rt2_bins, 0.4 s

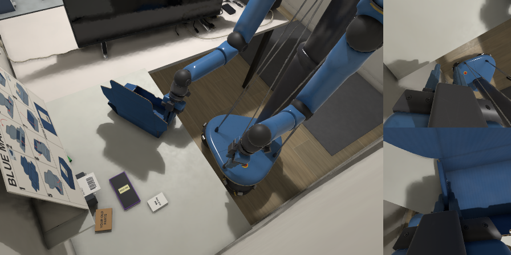R 598 -22 847, 38 28 -88, 59 -81 0, 13. L 456 289 945, 18 -10 -98, -51 -86 -1, 34. Base. Camera 858 576 1877, -29 -44 -85, -91 39 11

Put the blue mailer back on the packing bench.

0 153 141 128 128 128 66 235 128 128 128 128 128 128 163 128 128 128
